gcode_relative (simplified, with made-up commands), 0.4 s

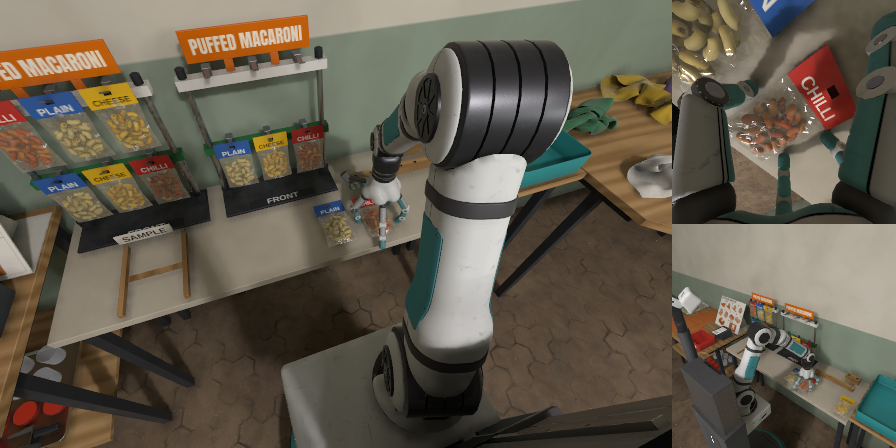R 489 -133 16, 0 0 -100, -1 -100 0, 101, tips 0 -59 146, 113 -36 129, 35 47 147, -35 47 147, -111 -36 131. Base. Camera 12 161 680, 57 -20 -79, -33 -94 0

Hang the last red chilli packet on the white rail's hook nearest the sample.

G91 G1 X0.0 Y0.0 Z0.0 A0.0 B0.0 C0.0 S79.4
M100 (thumb) 0.0 13.5 -0.5
M100 (middle) -7.5 -9.4 0.0
M100 (ring) 7.5 -9.6 0.0
